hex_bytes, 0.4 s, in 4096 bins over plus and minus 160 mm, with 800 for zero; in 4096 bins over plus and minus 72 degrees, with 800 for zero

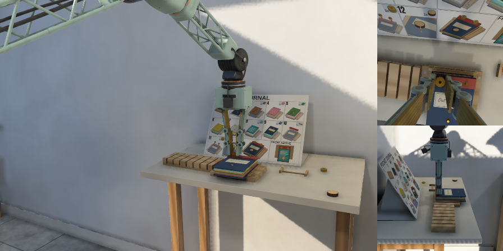R 163 341 1222, 0 100 0, 85 0 -52, 22. Base. Camera 423, -1 19 98, 100 4 0

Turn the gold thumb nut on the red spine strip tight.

7FD8018047FD802BE0FF5800800800
